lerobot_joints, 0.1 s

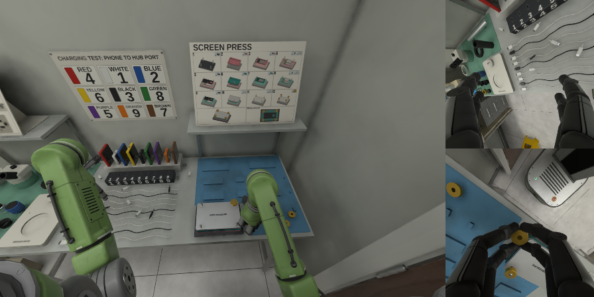R joints -19 -42 87 72 69 -158 -46, 384 -93 84, 0 0 -100, -69 72 0, 1, tips 19 -8 145, 18 8 144, -18 9 144, -18 -8 145. L joints 33 -29 96 63 115 131 163, 417 505 223, 19 47 -86, -26 -82 -50, 126, tips 18 74 147, 18 -74 146, -18 -74 146, -18 74 147. Torso joints 663. Base. Camera 115 4 716, 74 3 -67, 4 -100 0
{"right_j1.pos": -19.0, "right_j2.pos": -42.2, "right_j3.pos": 87.0, "right_j4.pos": 71.9, "right_j5.pos": 68.9, "right_j6.pos": -158.3, "right_j7.pos": -45.7, "right_grip.pos": 0, "right_thumb_x.pos": 18.9, "right_thumb_y.pos": -8.3, "right_thumb_z.pos": 144.6, "right_index_x.pos": 18.4, "right_index_y.pos": 8.2, "right_index_z.pos": 144.2, "right_middle_x.pos": -18.4, "right_middle_y.pos": 8.6, "right_middle_z.pos": 144.3, "right_ring_x.pos": -18.4, "right_ring_y.pos": -8.3, "right_ring_z.pos": 144.9, "left_j1.pos": 33.4, "left_j2.pos": -28.8, "left_j3.pos": 96.2, "left_j4.pos": 63.0, "left_j5.pos": 115.4, "left_j6.pos": 130.8, "left_j7.pos": 163.0, "left_grip.pos": 100, "left_thumb_x.pos": 18.4, "left_thumb_y.pos": 74.1, "left_thumb_z.pos": 146.6, "left_index_x.pos": 18.4, "left_index_y.pos": -73.9, "left_index_z.pos": 146.4, "left_middle_x.pos": -18.4, "left_middle_y.pos": -74.3, "left_middle_z.pos": 146.5, "left_ring_x.pos": -18.4, "left_ring_y.pos": 74.0, "left_ring_z.pos": 146.6, "t1.pos": 662.9, "forward.pos": 0.0, "left.pos": 0.0, "turn_left.pos": 0.0}

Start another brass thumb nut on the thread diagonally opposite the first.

{"right_j1.pos": -24.3, "right_j2.pos": -43.0, "right_j3.pos": 90.6, "right_j4.pos": 69.9, "right_j5.pos": 73.4, "right_j6.pos": -163.7, "right_j7.pos": -54.7, "right_grip.pos": 0, "right_thumb_x.pos": 18.7, "right_thumb_y.pos": -2.9, "right_thumb_z.pos": 141.7, "right_index_x.pos": 18.4, "right_index_y.pos": -0.7, "right_index_z.pos": 139.9, "right_middle_x.pos": -18.4, "right_middle_y.pos": -0.7, "right_middle_z.pos": 140.0, "right_ring_x.pos": -18.4, "right_ring_y.pos": 2.9, "right_ring_z.pos": 139.4, "left_j1.pos": 33.4, "left_j2.pos": -28.8, "left_j3.pos": 96.2, "left_j4.pos": 63.0, "left_j5.pos": 115.5, "left_j6.pos": 130.8, "left_j7.pos": 163.0, "left_grip.pos": 100, "left_thumb_x.pos": 18.4, "left_thumb_y.pos": 74.0, "left_thumb_z.pos": 146.6, "left_index_x.pos": 18.4, "left_index_y.pos": -73.7, "left_index_z.pos": 146.5, "left_middle_x.pos": -18.4, "left_middle_y.pos": -74.1, "left_middle_z.pos": 146.5, "left_ring_x.pos": -18.4, "left_ring_y.pos": 74.1, "left_ring_z.pos": 146.5, "t1.pos": 662.9, "forward.pos": -0.1, "left.pos": 0.0, "turn_left.pos": 0.0}
